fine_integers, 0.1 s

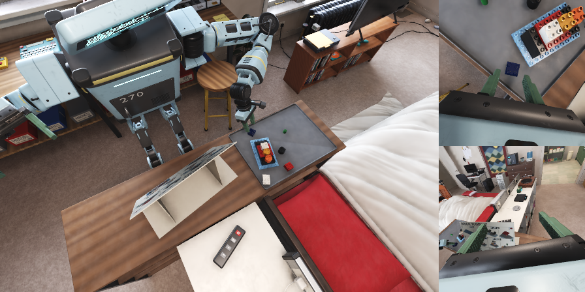R 387 -299 490, 86 39 -34, 42 -91 2, 110. L 345 395 60, 32 18 -93, 49 -87 0, 48. Base. Camera 775 -24 896, -42 24 -87, 48 88 1
38717,-29898,48953,-23421,-5363,-16475,11000,34455,39522,6004,-28997,-7648,-5527,4794,0,0,0

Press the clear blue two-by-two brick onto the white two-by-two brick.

38725,-29897,48943,-23420,-5362,-16472,11000,34720,39694,5504,-29003,-7644,-5524,4794,-1,-9,-2
